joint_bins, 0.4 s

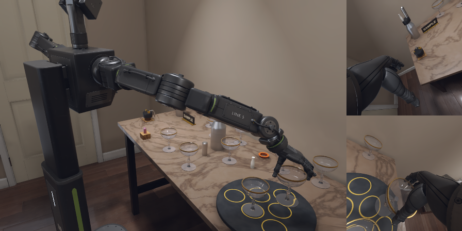R joints 97 93 -125 59 84 -27 30, 358 -777 191, 4 -5 -100, 62 -78 6, 81, tips 5 -12 102, 20 88 103, 2 89 103, -13 84 101, -24 97 79. L joints 21 108 -51 127 52 -27 54, 390 413 232, 0 0 -100, -100 0 0, 81, tips 13 10 103, 18 -89 104, 3 -90 105, -11 -90 102, -24 -88 86. Torso joints 833. Base. Camera -411 -1035 675, 64 68 -35, 72 -69 -2

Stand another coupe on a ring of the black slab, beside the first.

111 149 121 154 66 142 207 230 128 128 128 128 128 128 128 128 128 128 128 128 128 128 128 127 127 129 127 129 127 127 255 128 128 128 128 128 128 128 128 128 128 128 128 128 128 128 128 128 128 128
